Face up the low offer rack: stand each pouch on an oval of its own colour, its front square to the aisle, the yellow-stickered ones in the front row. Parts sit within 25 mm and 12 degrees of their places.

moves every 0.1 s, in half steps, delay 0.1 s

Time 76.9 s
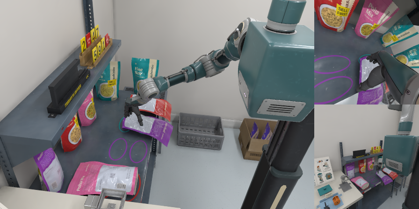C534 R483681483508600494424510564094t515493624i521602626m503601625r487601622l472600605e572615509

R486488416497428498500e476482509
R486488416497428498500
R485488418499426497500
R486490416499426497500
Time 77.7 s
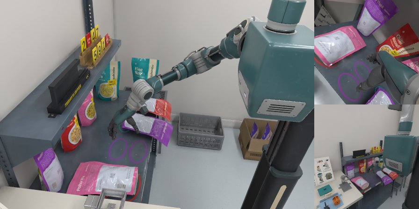C534 R477677451513599505406514468094t515493624i521602626m503601625r487601622l472600605e558611508

R487488414499426497500
R488488416501426498500
R488490416501426498500
R488490416501426498500
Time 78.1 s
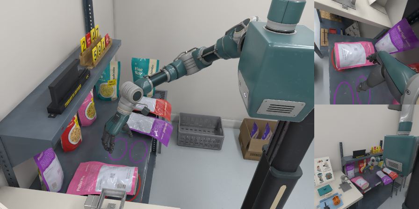C534 R474675435511599512435516426094t515493624i521602626m503601625r487601622l472600605e545610501

R489492418501428498500
R490498424503432499500
R492508432502440501500
R494528449502456501500
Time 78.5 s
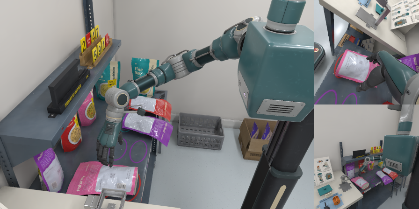C534 R471674419504598518479518404094t515493624i521602626m503601625r487601622l472600605e532610489

R498546468500472500500
R502552485500486500500
R503544495
R501526498
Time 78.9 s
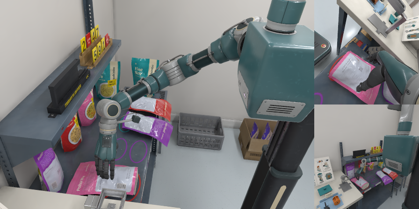C534 R470682412500598519501519402094t515493624i521602626m503601625r487601622l472600605e527613479

hold
hold
hold
R506512499497500501500
R507526500496500500500
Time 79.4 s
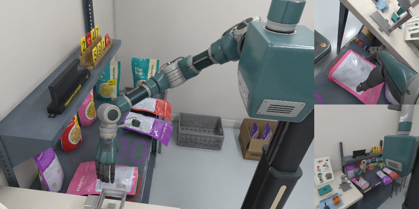C534 R470685412500598519502519402094t515493624i521602626m503601625r487601622l472600605e528614478

R507540500493500500500e507512493
R506544499493500500500
R507548500494504501500
R506544501497512501500
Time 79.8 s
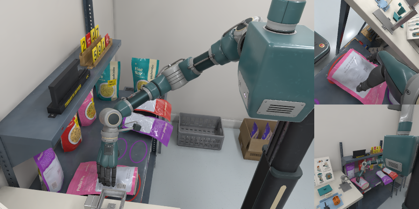C534 R471692412500599514502514401094t515493624i521602626m503601625r487601622l472600605e529616477

R503530507499526502500
R504518509500540500500
R503510514502554501500i500499500m501500500
R505506515502562501500t501500500r500500499
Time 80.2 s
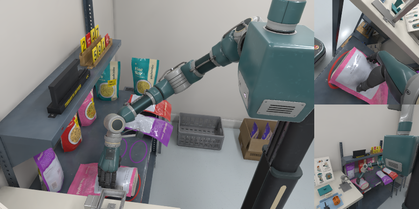C534 R472698412502599512486513402095t514492624i521602625m504602625r487602622l472600605e533619477

R505502519502566501500
R506502520502568501500r500499500
R506502520502568501500i500498500
R507502519502568501500r500498501
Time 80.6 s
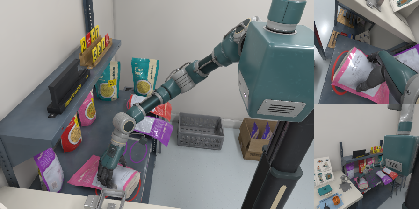C534 R472699415507599510446512417095t515492624i521602625m505602625r488603621l472600605e540622483

R508502517502568501500t501500500m499499500
R508502514502568501500
R508504510502568501500i499498501r499498500
R507504507502568501500m499499500
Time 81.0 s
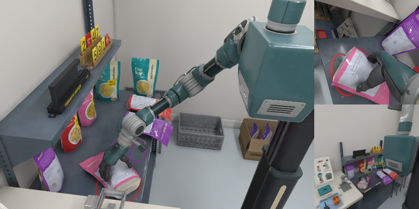C534 R473699418510599506414511450095t515492624i522602625m504602625r488602622l472600605e549628483

R507504507502568501500
R509502505503568502500i499498501
R509504505503568502500t501501501
R509504505503568502500e521526447
